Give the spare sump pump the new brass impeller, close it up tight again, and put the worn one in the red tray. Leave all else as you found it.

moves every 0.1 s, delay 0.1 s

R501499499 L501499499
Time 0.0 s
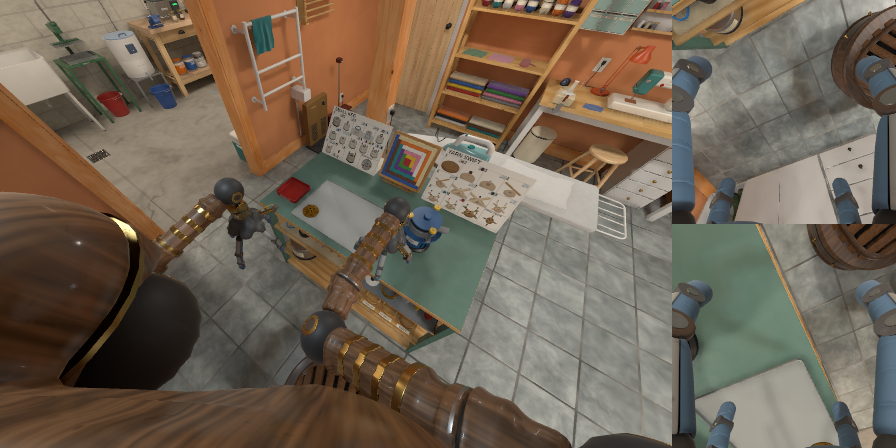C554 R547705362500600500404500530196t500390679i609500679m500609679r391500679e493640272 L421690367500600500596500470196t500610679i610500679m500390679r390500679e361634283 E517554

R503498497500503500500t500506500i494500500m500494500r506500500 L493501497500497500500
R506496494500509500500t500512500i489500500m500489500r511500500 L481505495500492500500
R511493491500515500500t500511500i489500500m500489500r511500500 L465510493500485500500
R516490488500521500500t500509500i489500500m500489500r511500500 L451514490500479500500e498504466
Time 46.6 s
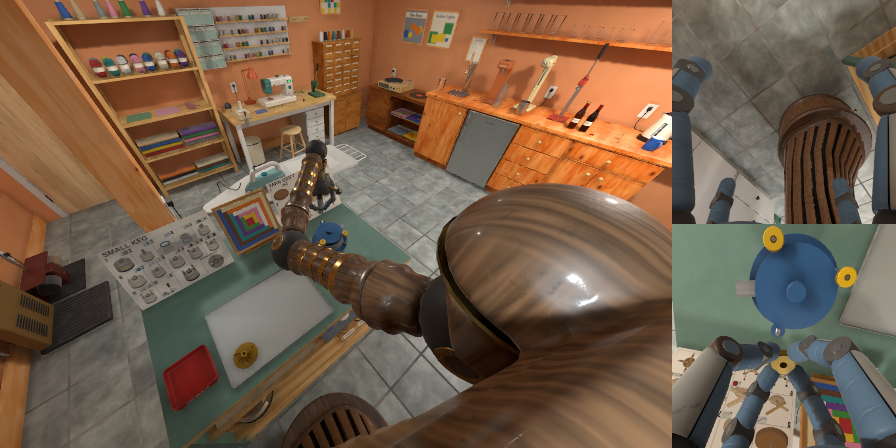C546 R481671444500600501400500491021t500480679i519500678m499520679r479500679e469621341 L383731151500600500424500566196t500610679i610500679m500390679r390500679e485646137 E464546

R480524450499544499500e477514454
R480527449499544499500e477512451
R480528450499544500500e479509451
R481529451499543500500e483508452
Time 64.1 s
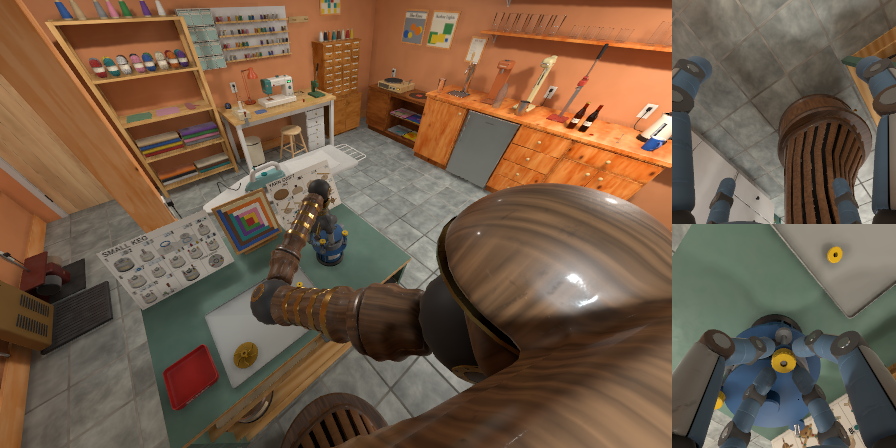C546 R484695414500600500445500583036t500472679i527499678m500528679r473500678e460635313 L383731151500600500424500566196t500610679i610500679m500390679r390500679e485646137 E464546

R501499500500551500500
R501499500500551500500i501500500r499500500e486478505
R501499500500551500500
R502499499500550500500
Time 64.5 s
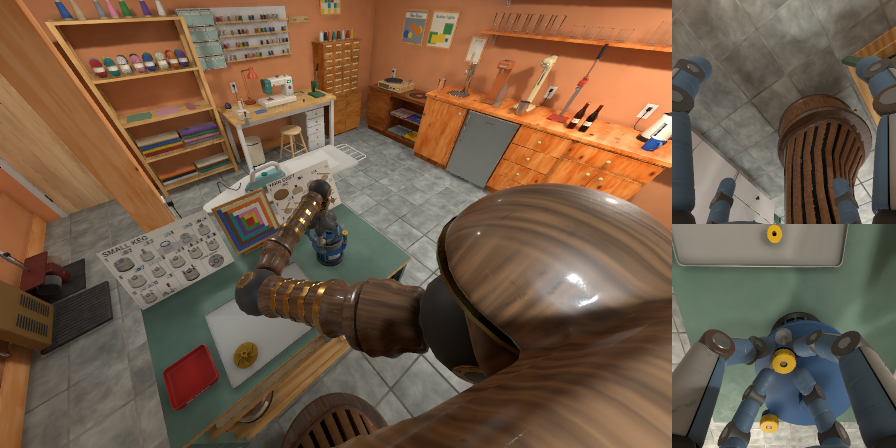C546 R484695414499600500520500598037t500472679i529500679m500528679r472500679e454625315 L383731151500600500425500566196t500610679i610500679m500390679r390500679e485646137 E464546

R502499499500549500500e490479505
R501499500500549500500
R501499500500550499500
R502500500500550499500e493481505
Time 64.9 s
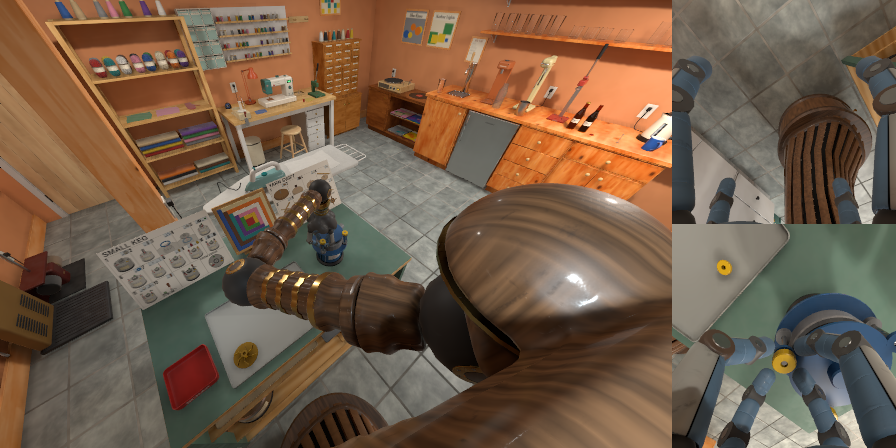C546 R484695414499600500582500557037t500472679i529500679m500528679r471500679e449616317 L383731151500600500424500566196t500610679i610500679m500390679r390500679e485646137 E464546

R501500500500549500500
R501499500500549500500
R502499499500549500500e495483505
R502499499500548500500
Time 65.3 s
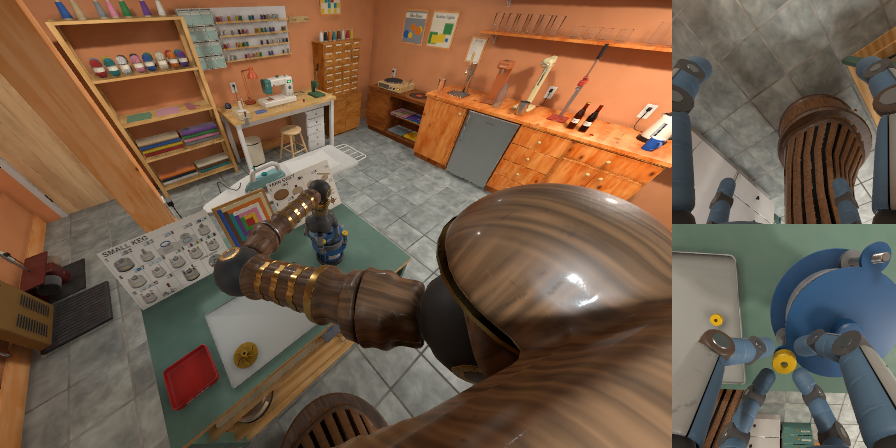C546 R485695414500600500599500485037t500472679i529500679m500528679r471500679e446608319 L383731151500600500424500566196t500610679i610500679m500390679r390500679e486646137 E464546

R501499500500548500500
R501500500500548500500e496485504
R501499500500547500500
R501499500500547500500
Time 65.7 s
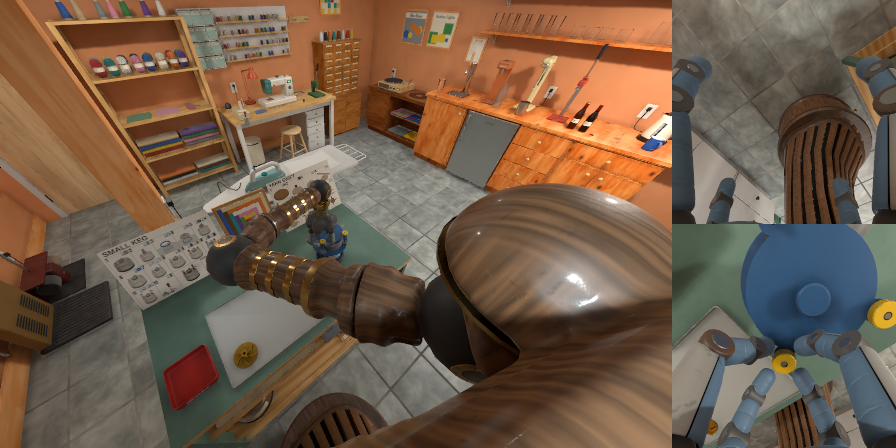C546 R484695414500600500563500422037t500472679i529500679m500528679r471500679e445601321 L383731151500600500425500566196t500610679i610500679m500390679r390500679e485646137 E464546

R502499500500547499500t500501500m500499500r501500500e498486504
R502499499500547499500t500507500i494500500m500494500r506500500
R501499500500548500500t500511500i488500500m500489500r511500500
R501500499500540500500t500503498i495500498m500495498r505500498e499490504
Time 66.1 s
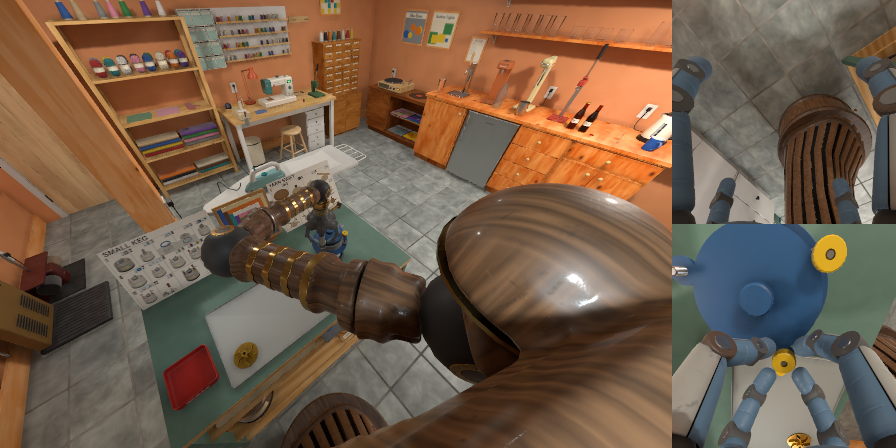C546 R485695414500600500496500400030t500476679i527500679m500525679r474500679e444595323 L383731151500600500424500566196t500610679i610500679m500390679r390500679e485646137 E464546

R502500500500521500500t500506496i490500495m500490495r510500495
R502500500500506500500t500509494i488500492m500487492r512500492
Rt500509497i489500495m500489495r511500495
Rt500505498i493500497m500492496r507499497
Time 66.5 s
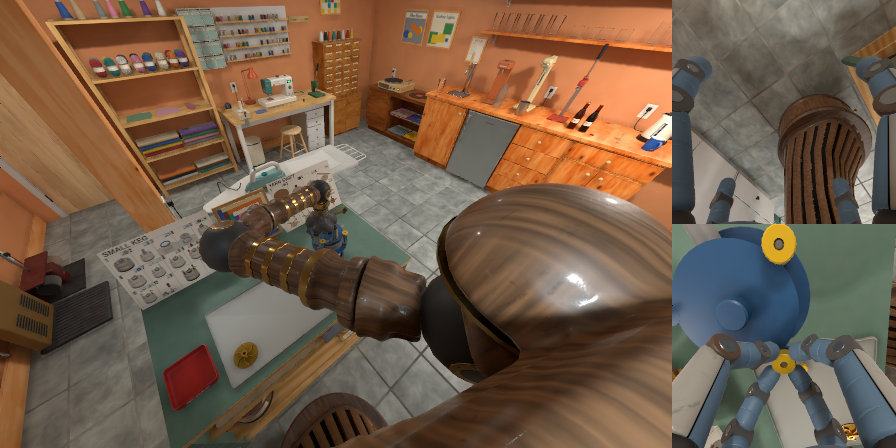C546 R485695414500600500468500405021t500480677i521500677m500520678r480501677e444592324 L383731151500600500424500566196t500610679i610500679m500390679r390500679e486646137 E464546

Rt500505498r507499497
hold
R502498499
hold
Rt500506497i492500496m500491495r508499496
Ri493500497m500491496
hold
R502498500500499500500
R502498500500484500500t500507496i491500495m500489494r510499495
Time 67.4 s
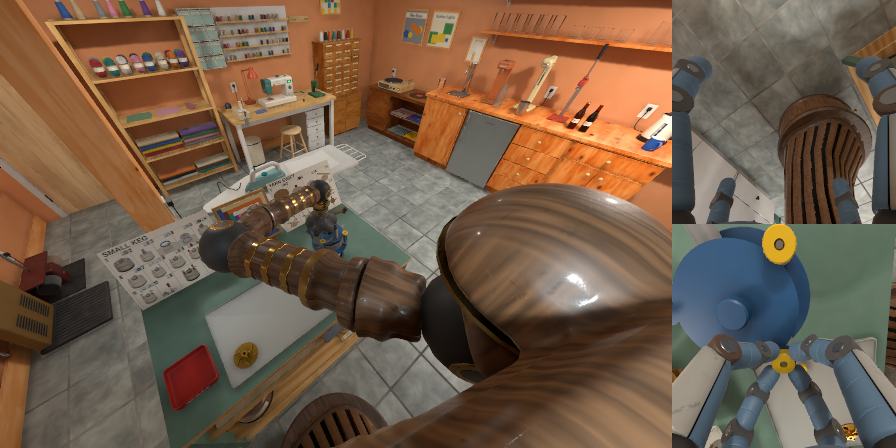C546 R485695413500600500468500405022t500479678i521500678m500521678r479500678e443592324 L383731151500600500424500566196t500610679i610500679m500390679r390500679e486646137 E464546

R502498499500465500500t500506497i492500496m500490495r509499496
R502498500500455500500t500507496i491499495m501489494r510500495e501510497
R502498500500452501500t500508496i490499495m501488494r512501494
R502498500500452501500m501487493
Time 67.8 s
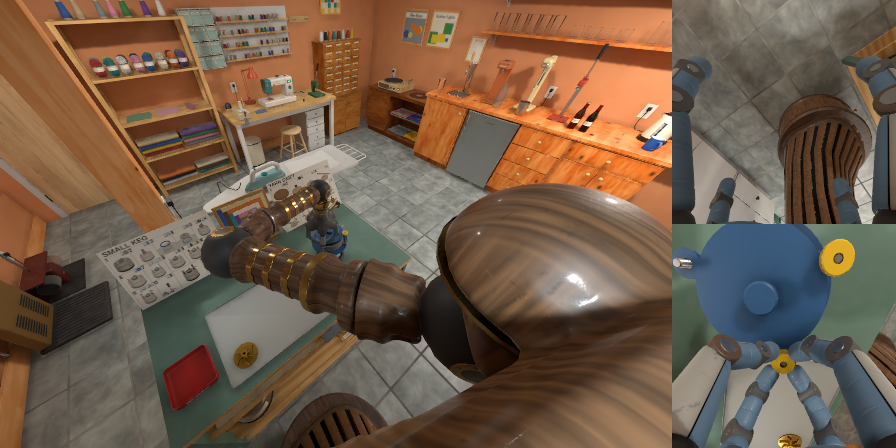C546 R485695413500600500521500402021t500479678i520501678m499520678r479499678e444595322 L383731151500600500425500566196t500610679i610500679m500390679r390500679e486646137 E464546

R502498500500452500500t500509496e502511496
R502498499500452500500
R501499499500453500500
R502499499500453500500
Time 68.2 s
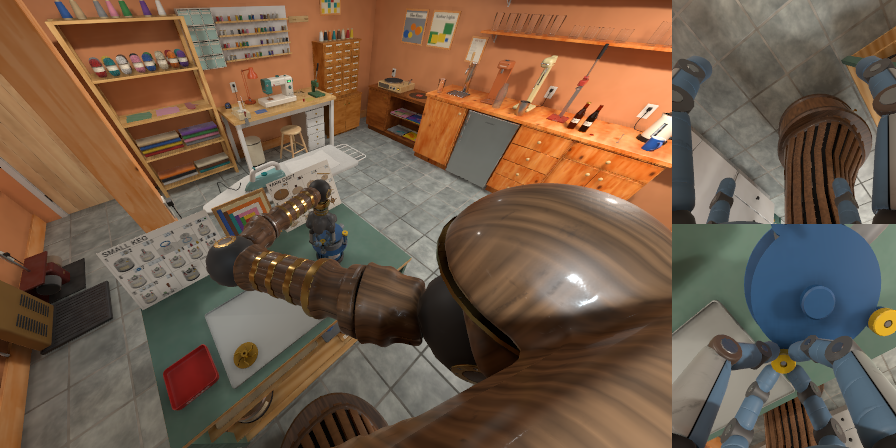C546 R485695413500600500581500441021t500479678i520500678m499520678r479499678e445601320 L383731151500600500424500566196t500610679i610500679m500390679r390500679e486646137 E464546

R502498499500452501500e504514497
R502498500500451501500
R502499500500450500500t500509495i489498494m501488493
R502499499500450500500e506516496
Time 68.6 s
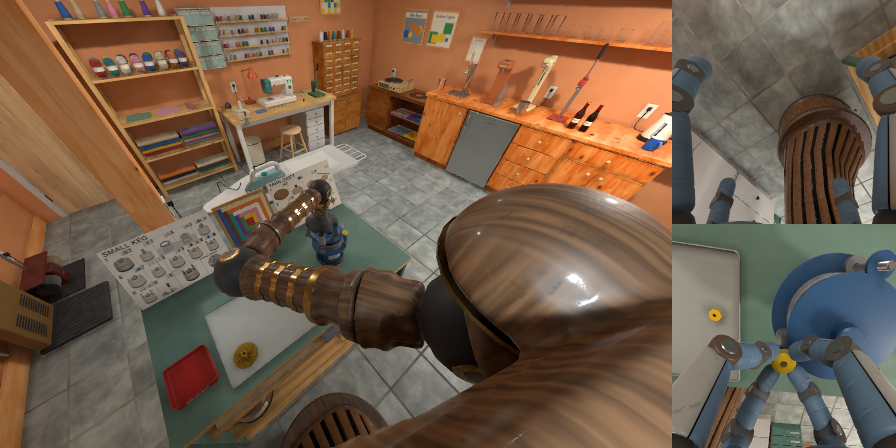C546 R485695413500600500599500511021t500480678i520500678m499520678r480500678e446608318 L383731151500600500424500566196t500610679i610500679m500390679r390500679e486646137 E464546

R502498499500451500500
R502498500500451500500
R502498500500450500500e509519497
R502498499500450500500
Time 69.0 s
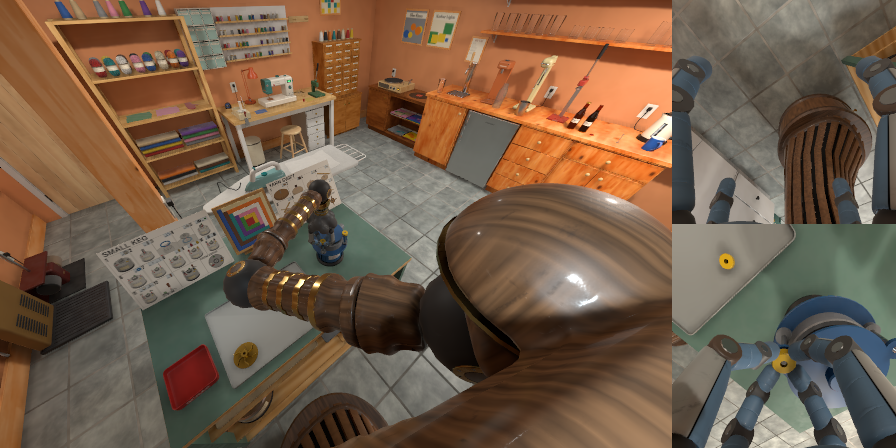C546 R485695413500600500564500577021t500480678i521500678m500520678r480500678e450617316 L383731151500600500424500566196t500610679i610500679m500390679r390500679e486646137 E464546

R502499499500450500500
R502499500499450500500e511518499
R502498500499451500500
R502498500500450501500
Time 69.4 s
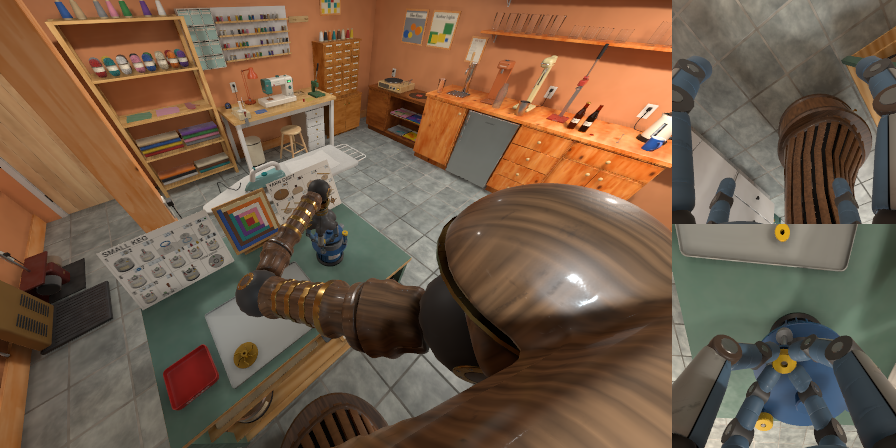C546 R485695414501600499493501600021t500480678i521500678m500520678r480500678e454625314 L383731151500600500424500566196t500610679i610500679m500390679r390500679e486646137 E464546

R502498499500449501500e515521498
R502498499500448500500
R502498500500448500500e517520499
R502498500500448501500
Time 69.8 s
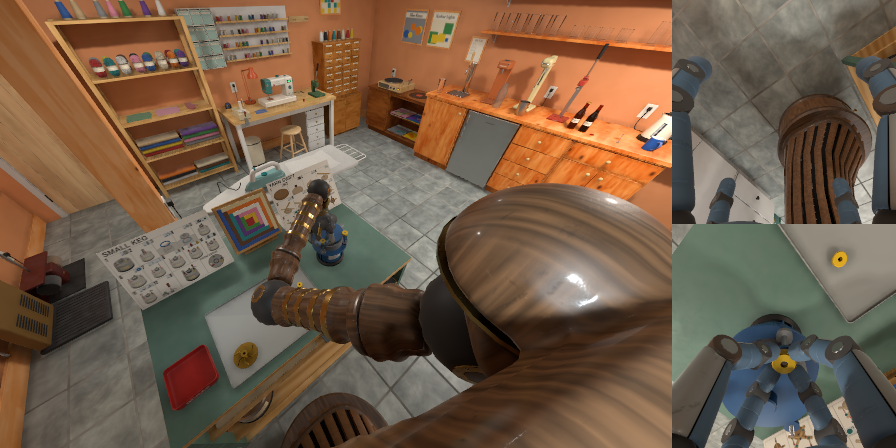C546 R485695413501600500425501566021t500480678i520500678m500520678r480500678e461635313 L383731151500600500424500566196t500610679i610500679m500390679r390500679e486646137 E464546

R502498500500448501500e518519500
R502498499500447500500
R502498499500446500500e521519501
R502498500500446501500t500505497i494499497m501492496r507500496
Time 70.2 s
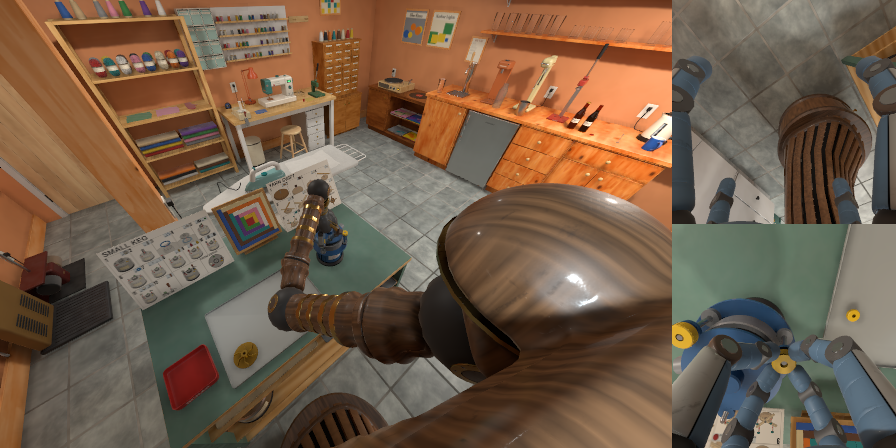C546 R485695413501600500400501491021t500480678i520500678m500520678r480500678e469644313 L383731151500600500424500566196t500610679i610500679m500390679r390500679e485646137 E464546

R502498500500446501500t500501500i499500500m500499500r501500500e522517503
R502498499500463501500t500499500i501500500m500501500r499500500
R502499500500506501500t500499500i502500500m500501500r499500500
R501499500500541500500t500498499m501502499r499500499e482486499
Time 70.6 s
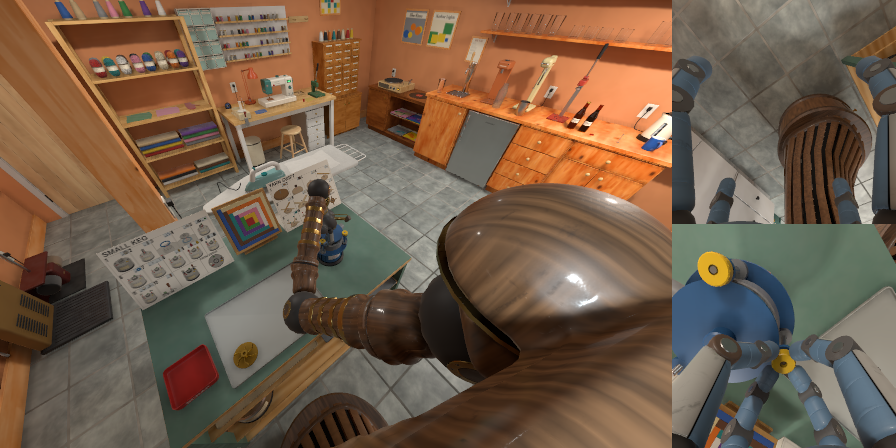C546 R485694413501600500423500436024t500479678i521501678m499522679r477500679e478651313 L383731151500600500424500566196t500610679i610500679m500390679r390500679e485646137 E464546

R501499500500553500500t500497500i503500500m500502499r498500499
R501499500500555500500t500494500i505500500m499505499r495499499e476479499
R501500499500554500500i506500500m499506500r494499500
R501499499500552500500i504500501m500504501r496500501e479478500
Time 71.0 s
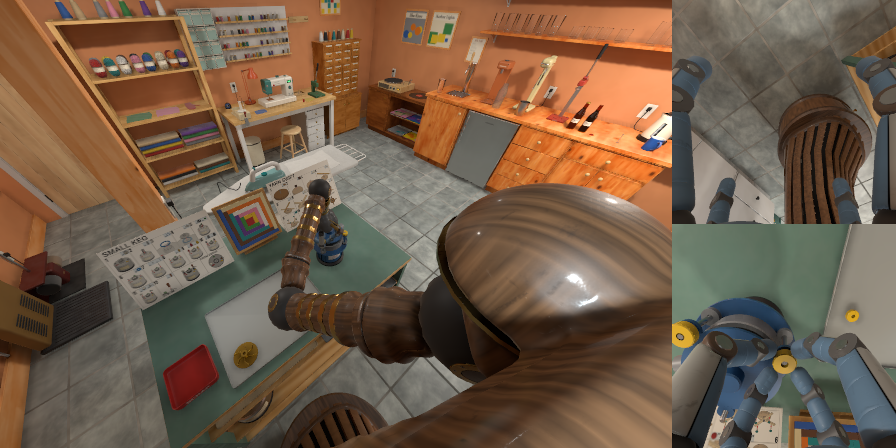C546 R485694414500600500401500510032t500474678i525500678m500526677r474500677e469644313 L383731151500600500424500566196t500610679i610500679m500390679r390500679e485646137 E464546

R502499500500552499500t500498501
R501499500500552499500e481478502
R501500500500552500500
R501499500500552500500e483477504
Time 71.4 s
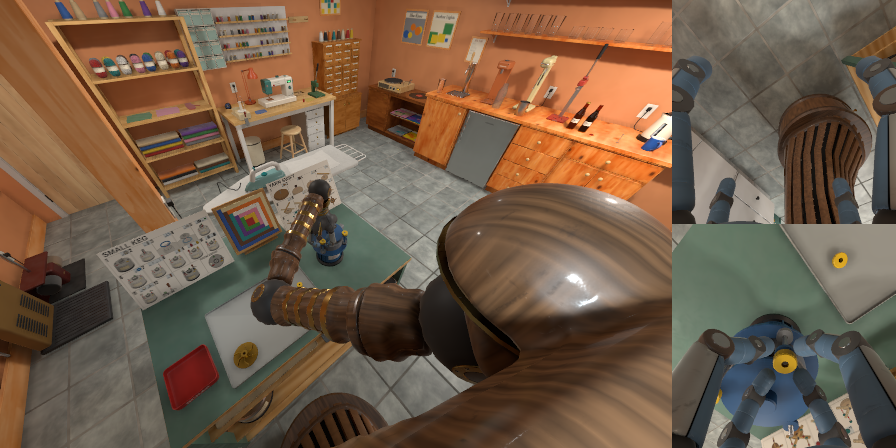C546 R485695414500600500438500578039t500471679i528500679m500529679r471500678e460635313 L383731151500600500425500566196t500610679i610500679m500390679r390500679e485646137 E464546

R502499500500551500500
R501499499500550500500
R501499499500549499500e488478504
R501499500500549499500
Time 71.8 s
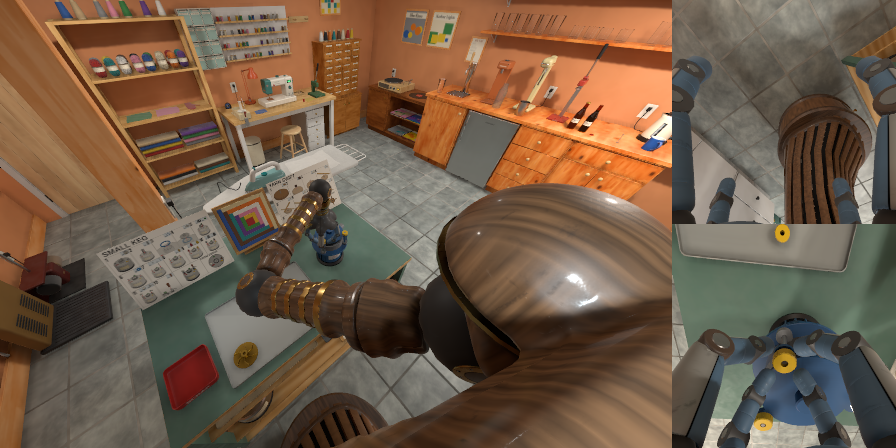C546 R485695413500600500511500599039t500471679i528500679m500529679r471500678e454625315 L383731151500600500424500566196t500610679i610500679m500390679r390500679e485646137 E464546

R501499500500549500500
R502500500500550500500e491480506
R502499500500550500500
R501499499500549500500
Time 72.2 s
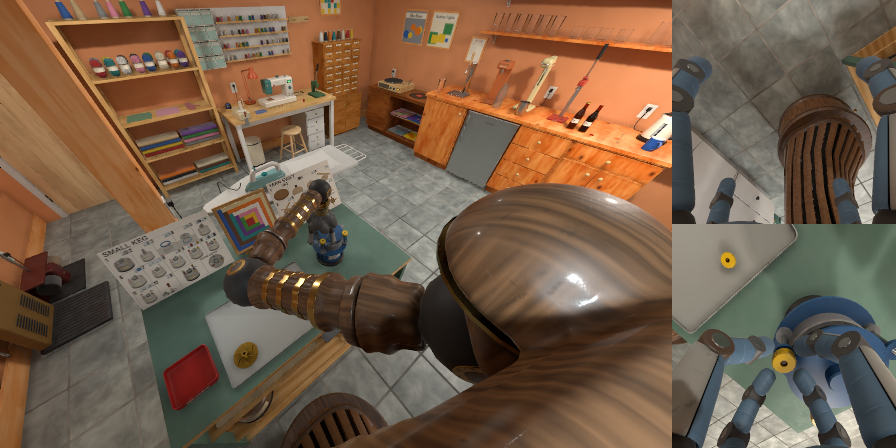C546 R485695414500600500577500564039t500471679i528500679m500529679r471500678e449616317 L383731151500600500425500566196t500610679i610500679m500390679r390500679e485646137 E464546

R501499499500549500500e493481505
R502499500500550500500
R502499500500550500500
R502500500500548500500e495484504
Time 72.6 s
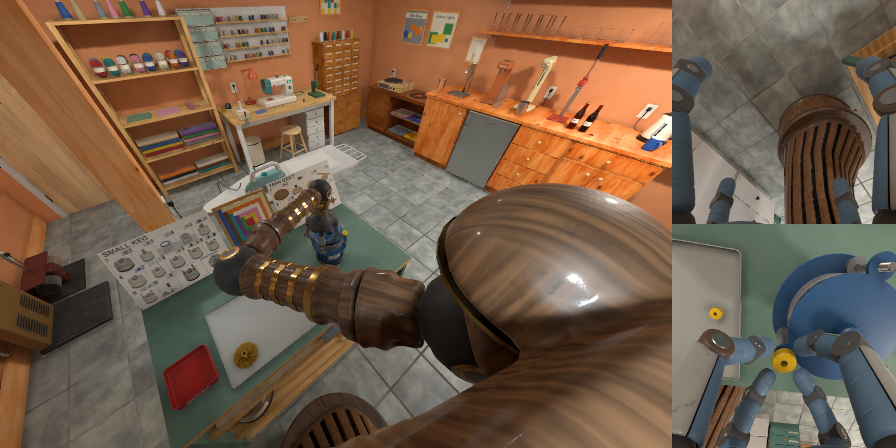C546 R485695414499600500600500494039t500471679i528500679m500529679r471500678e446608319 L383731151500600500424500566196t500610679i610500679m500390679r390500679e486646137 E464546

R501499500500547500500
R501499500500548499500
R501499500500548499500e497485504
R501500499500547500500
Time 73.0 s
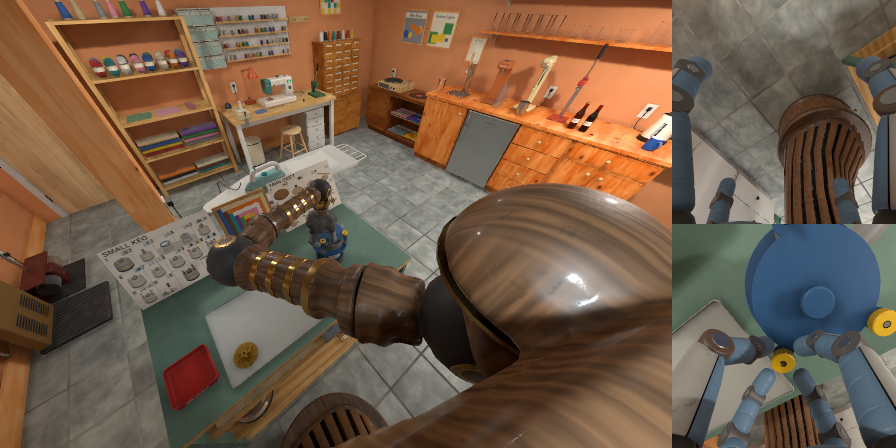C546 R485694414500600500570500428039t500471679i528500679m500529679r471500678e445601321 L383731151500600500424500566196t500610679i610500679m500390679r390500679e486646137 E464546

R501500499500547500500
R502500500500547500500t500504500i497500500m500497500r503500500e498487504
R501499500500547500500t500510500i491500500m500492500r508500500
R501499500500546500500t500505500i497500500m500496500r503500500
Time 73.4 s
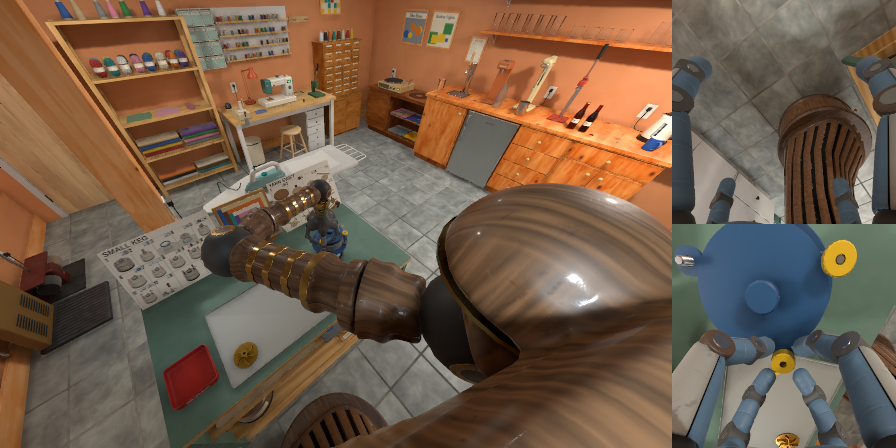C546 R485695414500600500505500400035t500473679i527500679m500528679r473500679e444595323 L383731151500600500424500566196t500610679i610500679m500390679r390500679e486646137 E464546

R502499500500531499500t500505497i493500497m500493497r506500497e499492502
R502499500500512500500t500507496i489500495m500489495r511500495
R501499499500502500500t500510495i485500493m500485493r515500493
Rm500487494r513500494
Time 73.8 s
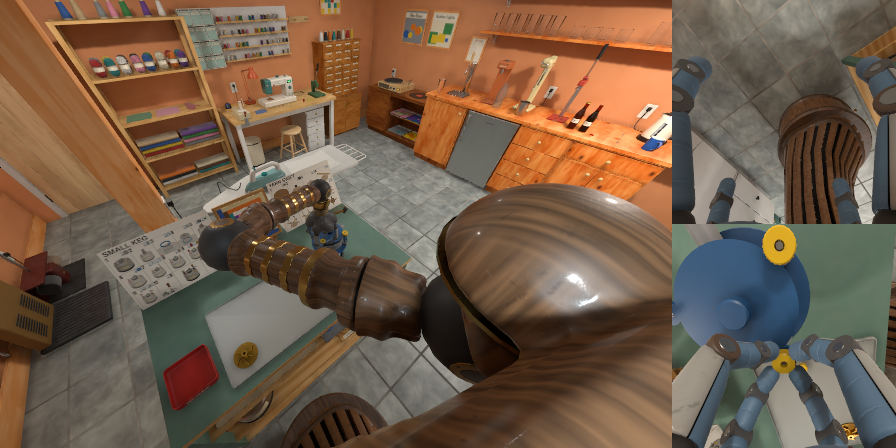C546 R485695414500600500468500405022t500479678i520500677m500521677r479500677e443591324 L383731151500600500424500566196t500610679i610500679m500390679r390500679e486646137 E464546

R502500499500498500500
R502500500500483500500
R502499500500465500500
R501499499500455500500t500507497i490499495m501490495r511501495e501510497
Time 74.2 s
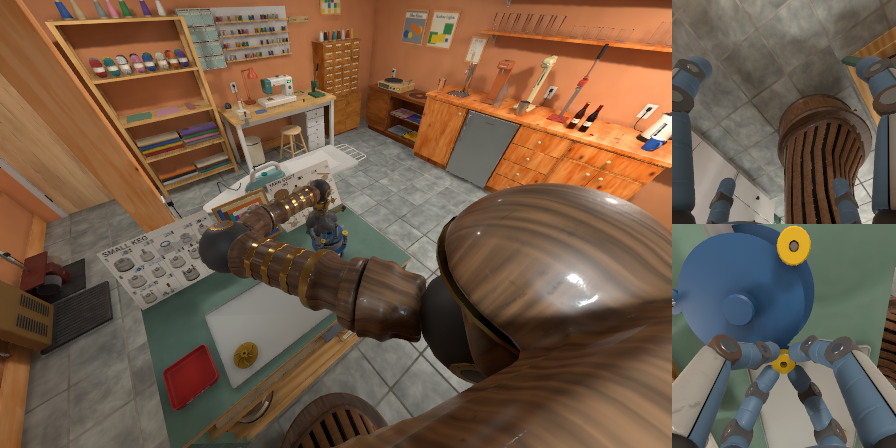C546 R485695414500600500486500401021t500480678i520501677m499520677r479499677e443592324 L383731151500600500424500566196t500610679i610500679m500390679r390500679e486646137 E464546

R501500499500453500500t500508496i488499494m501489494r512501494
R501499499500452501500
R501499499500452501500e503513497
R502500499500452500500
